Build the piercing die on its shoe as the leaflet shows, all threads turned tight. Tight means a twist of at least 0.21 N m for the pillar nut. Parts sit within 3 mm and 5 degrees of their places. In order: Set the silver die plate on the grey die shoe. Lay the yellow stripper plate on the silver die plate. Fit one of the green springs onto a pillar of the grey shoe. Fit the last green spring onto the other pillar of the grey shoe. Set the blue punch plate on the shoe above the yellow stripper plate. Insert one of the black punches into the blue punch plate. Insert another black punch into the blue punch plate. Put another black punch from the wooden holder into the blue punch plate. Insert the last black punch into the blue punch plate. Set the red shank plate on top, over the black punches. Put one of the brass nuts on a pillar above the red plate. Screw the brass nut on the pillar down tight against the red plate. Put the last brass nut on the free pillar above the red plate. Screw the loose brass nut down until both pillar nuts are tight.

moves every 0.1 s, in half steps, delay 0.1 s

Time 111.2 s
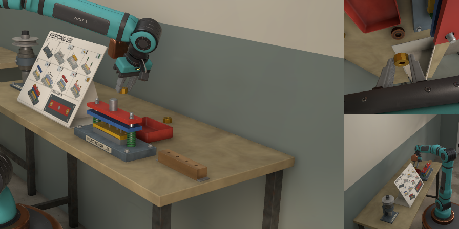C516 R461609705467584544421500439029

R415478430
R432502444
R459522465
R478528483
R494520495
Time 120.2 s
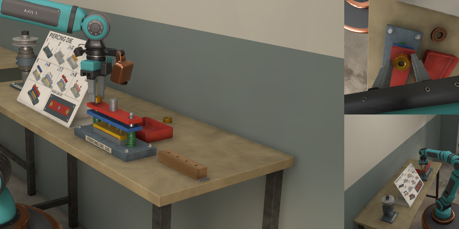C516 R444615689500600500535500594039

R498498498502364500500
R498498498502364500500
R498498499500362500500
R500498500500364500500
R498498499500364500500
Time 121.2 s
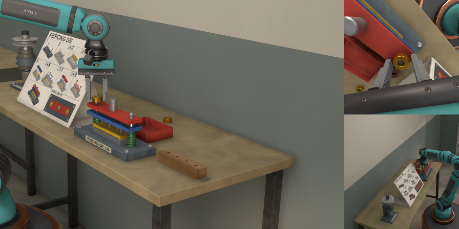C516 R444615689500600500401500483039

R498498499500364500500
R498498499499364502500
R499498499499372501500
R499500498500410500500
R499500498500462500461
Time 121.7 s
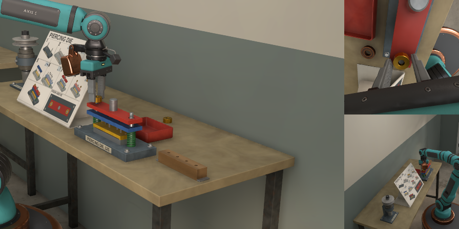C516 R444615689500600500465500406039

R498498498500534500500
R498498498500590500500
R498498499500624500500
R499498498500634500500
R499498498500638500500
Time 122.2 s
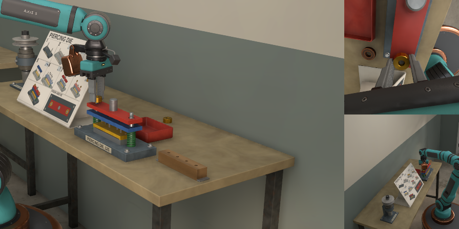C516 R444615689500600500444500417031

R499498499500638500500
R498498499500638500500
R498498499500636500500
R496498497500636500500
R496498498500636500500
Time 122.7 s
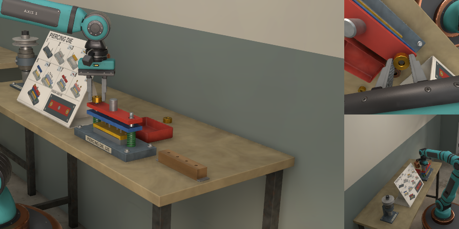C516 R444615690500600500400500507031

R497498497500638500500
R496498497500638500500
R496498498500636500500
R496498499500636500500
R496498500500636500500
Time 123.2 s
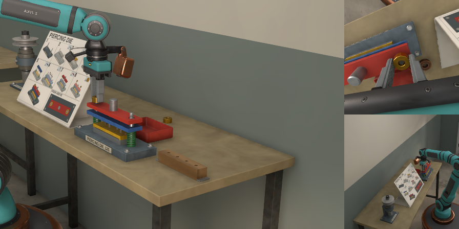C516 R444615689500600500456500590031

R496498499500638500500
R496498500500638500500
R496498499500636502500
R496498500501636502500
R496498501501636502500
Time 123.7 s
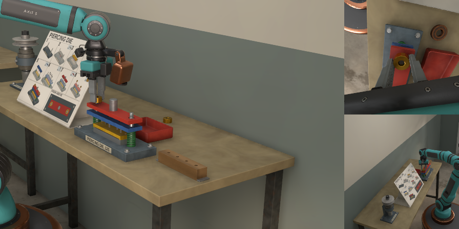C516 R444615689501600500556500583031

R496498501500638500500
R496498502500636500500
R496498501500636500500
R496498501502636500500
R496498502502638500500
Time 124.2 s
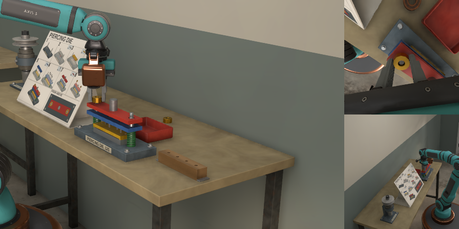C516 R444615689500600499600500493031

R498498501500638500500
R498498501500636500500
R498498501500628500500
R499498502500590500500
R497498501500546500500
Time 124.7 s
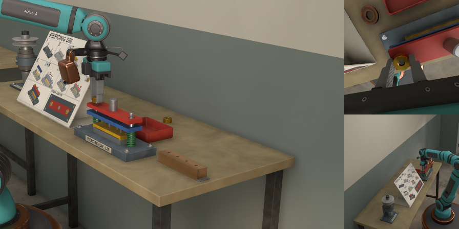C516 R444615689500600500545500411031

hold
hold
hold
R498498499500454500510
R498498499500406500508
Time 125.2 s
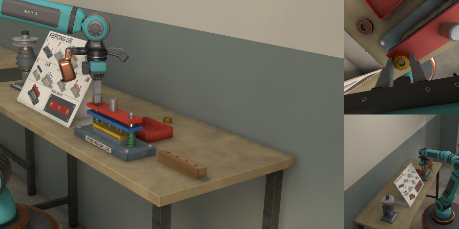C516 R444615689500600500526500403031

R498498499500370500500
R500498500500364500500
R500498500500364500500
R499498498502364499500
R497498499502364499500
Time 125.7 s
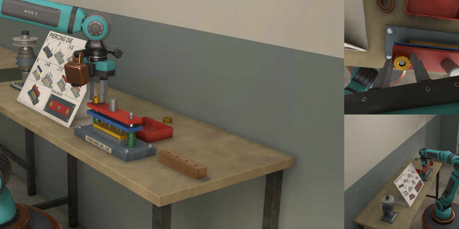C516 R444615689500600499590500456039

R498498499500364500500
R498498500500364500500
R498498498500364500500
R498498499501364498500
R498498499501364498500
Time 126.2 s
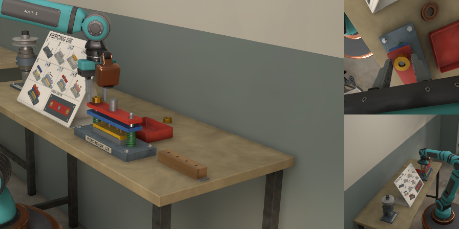C516 R444615689500600500583500556039

R499498499501364499500
R499498498500364500500
R499498498500364500500
R498498498500364500500
R498498498500364500500
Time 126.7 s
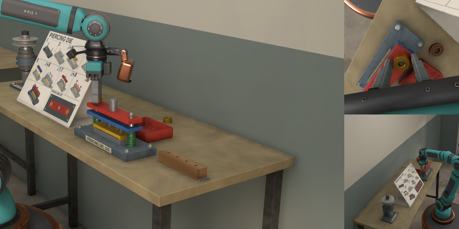C516 R444615689500600500493500600039

R498498499500364500500
R498498499500364500500
R498498499502364501500
R499498498501364502500
R499498498501364502500
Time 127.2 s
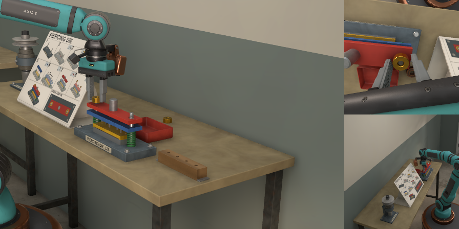C516 R444615689500600500410500544039

R500498498500364500500
R500498498500364500500
R498498500500364500500
R498498499502364501500
R498498499502364501500
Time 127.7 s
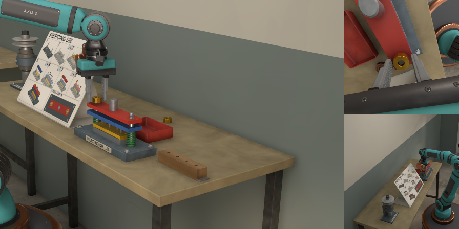C516 R444615689500600500417500445039

R499500499500370500500
R499500498500410500500
R499498498500462500461
R500498498500534500500
R500498500500590500500
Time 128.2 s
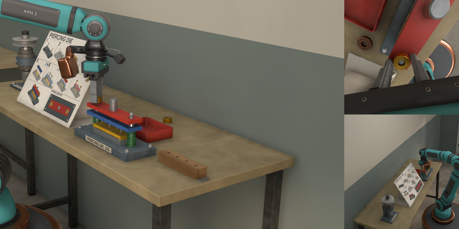C516 R444615689500600500482500402031

R500498500500626500500
R499498498500636500500
R499498498500636500500
R499498499500636500500
R498498499500636500500
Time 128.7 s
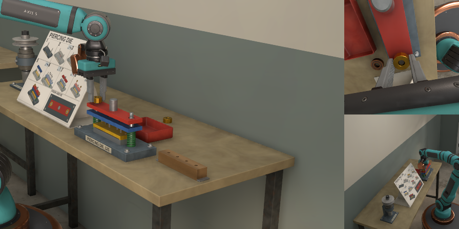C516 R444615690500600500415500448031

R497498497500636500500
R496498497500636500500
R496498498500636500500
R497498497500638500500
R496498497500638500500
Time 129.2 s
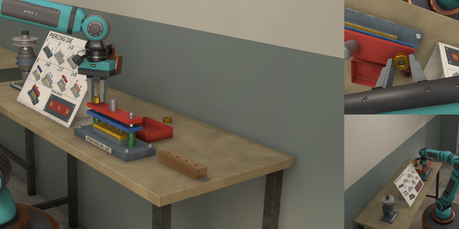C516 R444615690500600500412500547031

R496498498500636500500
R496498499500636500500
R494498499500636500500
R494498499501636502500
R494498500500636502500
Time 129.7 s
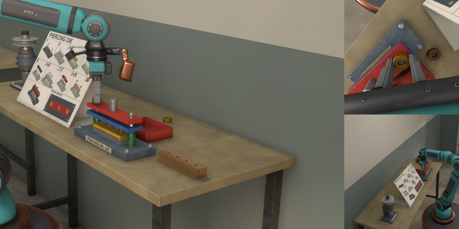C516 R445615689501600500497500600031

R496498499500636502500
R497498499500636500500
R497498499500636500500
R497498500500636500500
R497498501500636500500
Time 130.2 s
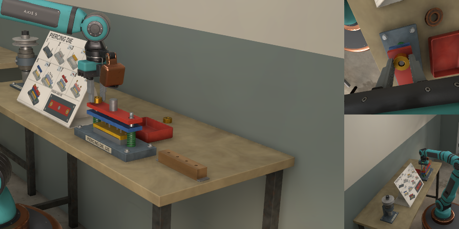C516 R444615689500600500585500553030

R496498499500638500500
R496498499500638500500
R496498498500636500500
R498498499501636502500
R497498499501636502500
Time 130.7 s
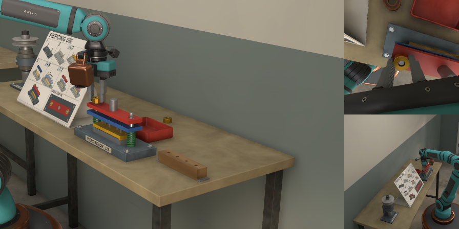C516 R444615689500600500588499452029

R497498500501630502500
R497498500502590501500
hold
R498498499502512501500
hold
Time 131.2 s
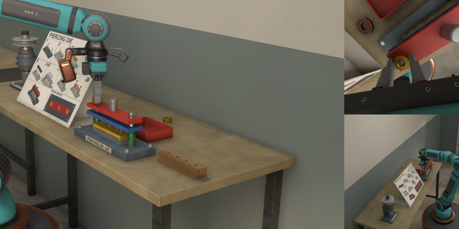C516 R444615689500600499526499404029

hold
R498498499500454500510
R498498499500406500500
R498498499502370501500
R498498499502364501500
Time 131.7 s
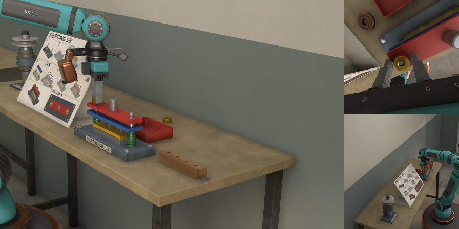C516 R444615689500600499547499412039

R498498499500364500500
R497498500500364500500
R497498499500364500500
R498498499500364500500
R500498498500364498500
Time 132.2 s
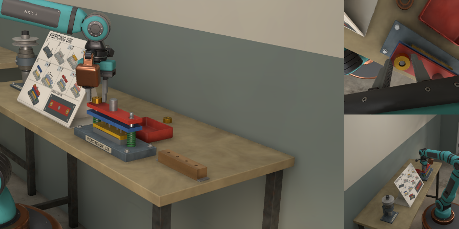C516 R444615689500600500600500496039

R498498500500364498500
R498498499500364500500
R498498499500364500500
R499498499500364500500
R499498498502364499500
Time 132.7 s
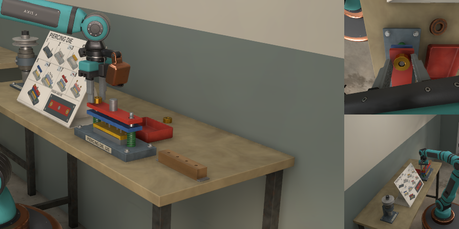C516 R444615689500600499553500585039

R497498499502364499500
R498498498500364500500
R498498498500364500500
R499498498500364500500
R498498499502364501500
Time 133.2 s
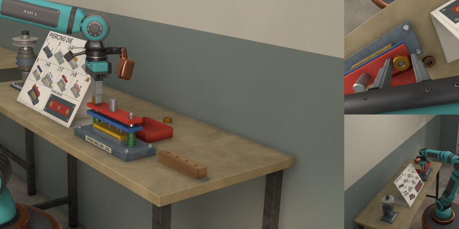C516 R444615689500600500453500588039

R498498499500364500500
R500498500500362500500
R499498498500362500500
R500498498500364500500
R498498498500364500500
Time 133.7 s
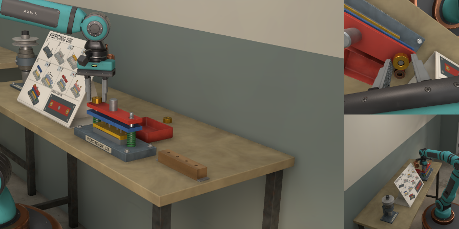C516 R444615689500600500400500503039

R498500500500364500500
R498500499499364502500
R498498499499364502500
R499498499500372500500
R499498498500410500500
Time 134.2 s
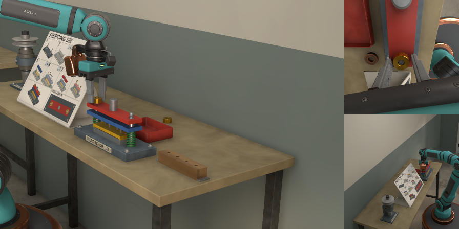C516 R444615689500600500447500415039

R499498498500462500461
R500498498500534500500
R500498500500590500500
R500498500500624500500
R499498498500636500500
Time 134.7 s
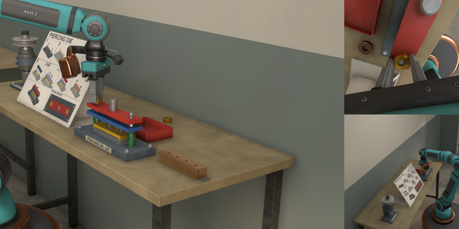C516 R444615689500600500462500408031

R499498498500636500500
R499498499500636500500
R499498497500636500500
R499498497500638500500
R496498497500638500500
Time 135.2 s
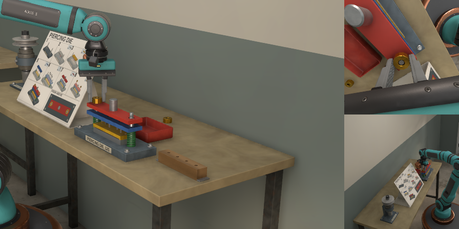C516 R444615690500600500401500486031

R496498498500636500500
R497498497500636500500
R496498497500636500500
R496498498500636500500
R496498499500636500500
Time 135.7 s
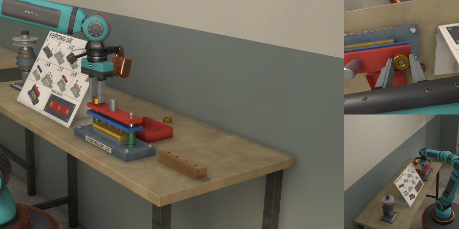C516 R444616689500600500439500579031

R495498497500636500500
R494498499500636500500
R494498500500636500500
R494498499500636502500
R494498500501636502500
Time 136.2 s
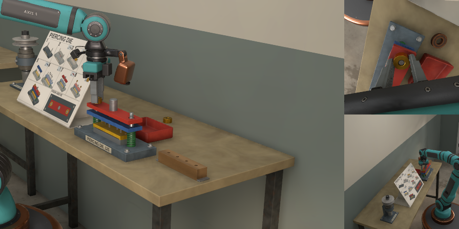C516 R445616689501600500538500593031

R496498501501638502500
R496498501501638501500
R496498502500636500500
R495498502500636500500
R496498501502636500500
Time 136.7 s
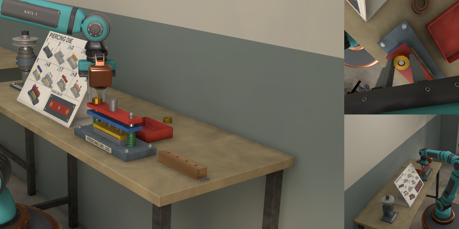C516 R444616689500600499599500513031

R496498502502636500500
R496498501502636499500
R498498501500636500500
R498498501500628500500
R499498502500590500500
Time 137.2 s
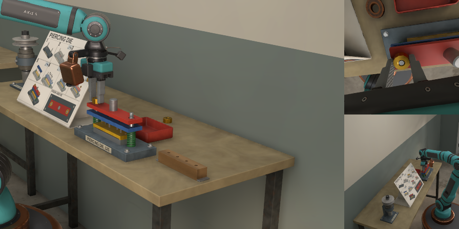C516 R444616689500600499561500421031

hold
hold
R500498500500502500500
hold
hold
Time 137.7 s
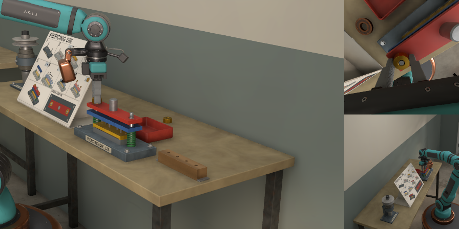C516 R444616689500600499526500403031

R500498500500458500510
R500498500502418501508
R498498499500386500500
R498498499501380498500
R498498499501380498500
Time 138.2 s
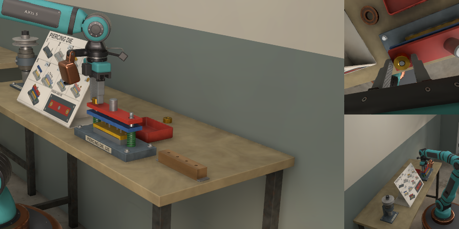C516 R444616689499600500560500420039

R499498499500380500500
R499498498500380500500
R497498499500380500500
R498498500500382500500
R498498500500382500500
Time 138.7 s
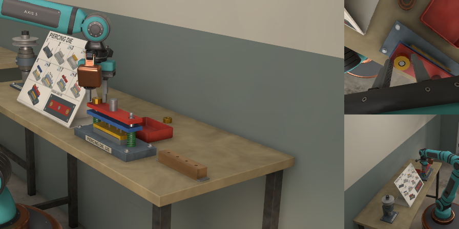C516 R444616689500600500600500500039

R498498500500382498500
R499498497501388498500
R498498499501422498500
R498498499500466500461
R499498499500530500500
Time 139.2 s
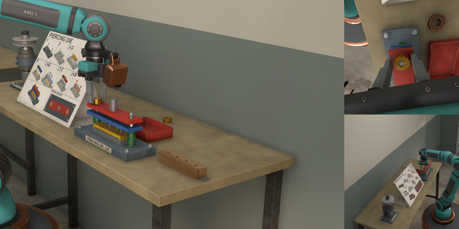C516 R444616689500600500567500575039

R499498498500578500500
R499498499500610500500
R498500499500618500500
R498500499500620500500
R497500497500620500500
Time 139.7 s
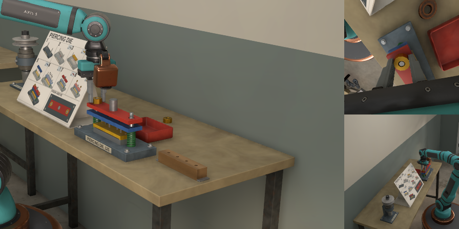C516 R444616689500600500595500532029

R496500497500620500500
R496500498500618500500
R498500499500618500500
R497498497500620500500
R496498498500620500500
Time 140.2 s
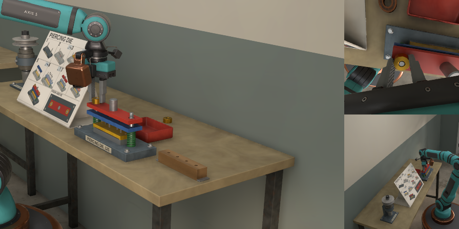C516 R444616689500600500583500444029

R496498499500614500500
R496498499500578500500
hold
R496498499500510500500
hold
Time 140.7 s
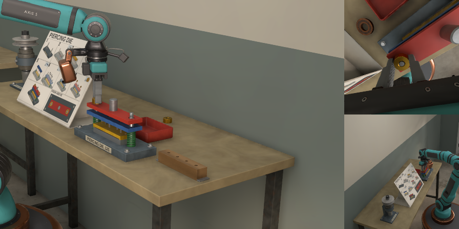C516 R444616689500600500527500404029

hold
R494496498499452502512
R494496498499406502500
R496494499500372500500
R500494500500364500500
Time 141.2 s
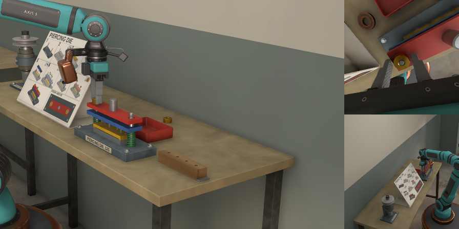C516 R444615689500600500548500412041

R500492500500364500500
R499492498500364500500
R499492498500364500500
R498494499500364500500
R498494500500364500500
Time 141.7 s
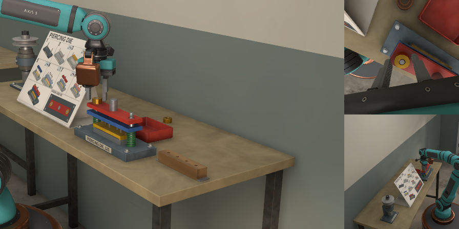C516 R444614689500600500600500496041

R498494500500364500500
R498492499501364498500
R498492499501364498500
R499492499501364499500
R499494498500372500500
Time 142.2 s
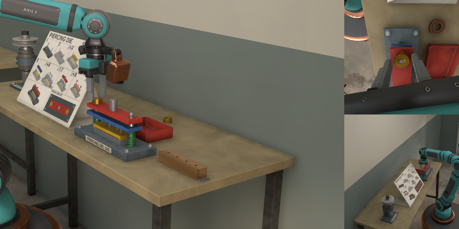C516 R444613689500600500553500585041

R499496498500410500500
hold
hold
hold
R498498498500500500500
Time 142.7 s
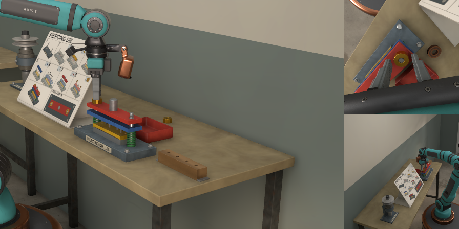C516 R444613689500600500495500600041

hold
hold
R500478500500490500500
R502458502500480500500
R508444506500466500500
R515444514500460500512
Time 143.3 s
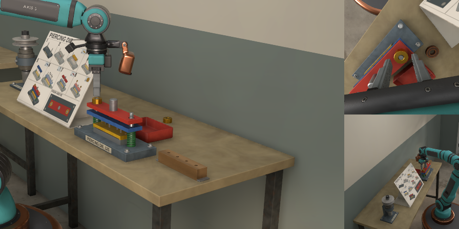C516 R444608690500600500488500599041

R527454522502454500500
R537466529502454500500
R547484537500452500500
R554500544500452500500
R562514551500452500500
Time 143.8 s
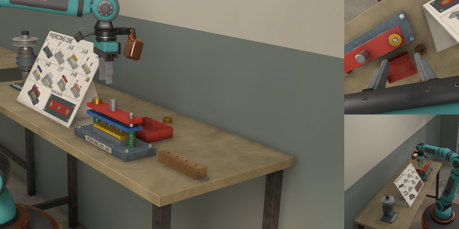C516 R452601696500600500454500589053

R566520553502454501500
R570524554500454500500
R568526555500454500500
R568524556501454499500
R570524558501454499500
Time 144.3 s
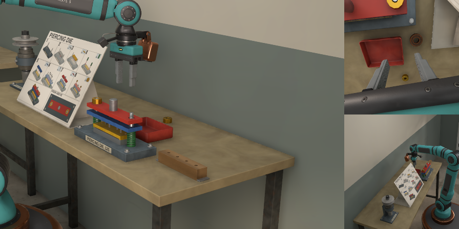C516 R467606708500600499426500567053

R570524556502452499500
R570526556502452499500
R569526556502454499500
R568524557500454500500
R567526556500454500500
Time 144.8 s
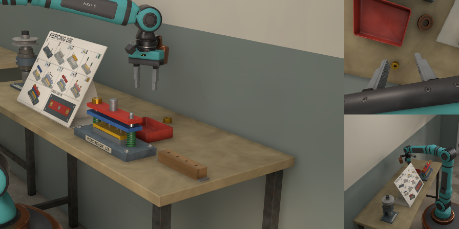C516 R483612720500600500407500536053

R563528554500452500500
R556536547502452499500
R548542540502454500500
R538552532502454500500
R529556525500456500500
